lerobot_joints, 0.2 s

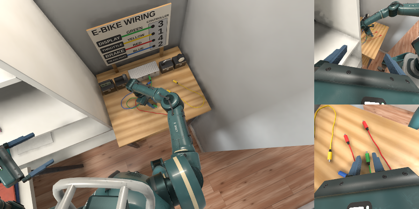R joints 73 18 -110 51 89 -100 -6, 463 -261 854, -48 -42 -77, -67 75 1, 32. L joints 33 50 17 133 -71 97 -13, 336 212 1252, 34 -75 -56, -94 -33 -13, 110. Torso joints 480. Base. Camera 159 -171 1836, 29 -10 -95, -37 -93 -1
{"right_j1.pos": 73.4, "right_j2.pos": 18.1, "right_j3.pos": -110.3, "right_j4.pos": 51.1, "right_j5.pos": 89.3, "right_j6.pos": -99.5, "right_j7.pos": -6.2, "right_grip.pos": 29, "left_j1.pos": 33.0, "left_j2.pos": 49.8, "left_j3.pos": 16.9, "left_j4.pos": 132.9, "left_j5.pos": -71.3, "left_j6.pos": 97.1, "left_j7.pos": -13.4, "left_grip.pos": 100, "t1.pos": 480.0, "forward.pos": 0.0, "left.pos": 0.0, "turn_left.pos": 0.0}

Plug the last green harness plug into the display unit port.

{"right_j1.pos": 71.8, "right_j2.pos": 17.1, "right_j3.pos": -110.3, "right_j4.pos": 48.6, "right_j5.pos": 88.7, "right_j6.pos": -98.3, "right_j7.pos": -6.9, "right_grip.pos": 29, "left_j1.pos": 33.0, "left_j2.pos": 49.8, "left_j3.pos": 17.0, "left_j4.pos": 132.9, "left_j5.pos": -71.3, "left_j6.pos": 97.1, "left_j7.pos": -13.4, "left_grip.pos": 100, "t1.pos": 480.0, "forward.pos": 0.0, "left.pos": 0.0, "turn_left.pos": 0.0}
